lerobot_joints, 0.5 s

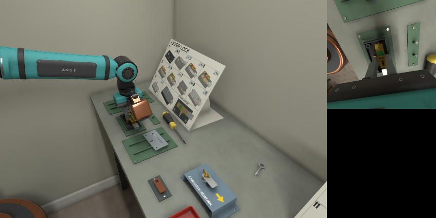R joints 28 13 93 0 74 90, 699 -336 39, 0 0 -100, 88 -47 0, 22. Camera 189 -865 574, 68 47 -57, 56 -83 -2
{"j1.pos": 27.9, "j2.pos": 13.0, "j3.pos": 92.5, "j4.pos": 0.3, "j5.pos": 74.3, "j6.pos": 89.9, "grip.pos": 20}

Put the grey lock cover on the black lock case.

{"j1.pos": 27.8, "j2.pos": 12.8, "j3.pos": 92.2, "j4.pos": 0.0, "j5.pos": 74.5, "j6.pos": 90.1, "grip.pos": 34}
